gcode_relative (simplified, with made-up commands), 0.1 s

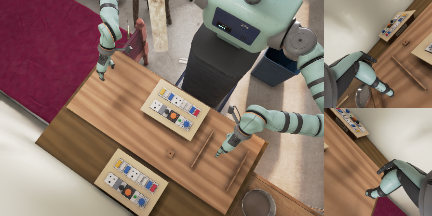R 511 -352 171, 0 0 -100, 100 0 0, 36, tips 13 6 104, 13 72 105, 5 36 63. L 504 213 170, 0 -1 -100, -100 1 0, 61, tips 12 11 103, 13 -89 104, 5 -37 62. Base. Camera 708 57 1107, -20 -13 -97, -55 83 0

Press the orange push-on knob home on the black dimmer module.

T1 G91 G1 X0.3 Y0.4 Z0.0 A0.0 B0.0 C0.0 S35.9
T2 G91 G1 X1.2 Y23.9 Z-0.1 A0.0 B0.0 C0.0 S60.7
